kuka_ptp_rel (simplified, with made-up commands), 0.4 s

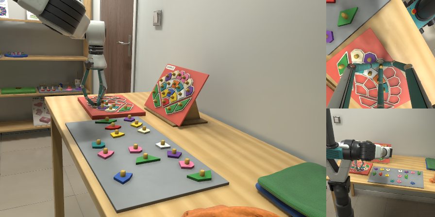R joints 61 18 -87 91 62 -84 -36, 546 23 816, 1 1 -100, -35 94 0, 12, tips 0 -11 199, 11 6 199, -11 6 199. Torso joints 448. Base. Camera 193 -1096 1125, 50 82 -26, 86 -50 6

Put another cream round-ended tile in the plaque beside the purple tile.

GRIP(25.5)
SET_thumb({thumb_x 0.0, thumb_y -7.6, thumb_z 0.8})
SET_index({index_x 5.4, index_y 3.4, index_z 1.2})
SET_middle({middle_x -3.6, middle_y 2.4, middle_z 0.5})
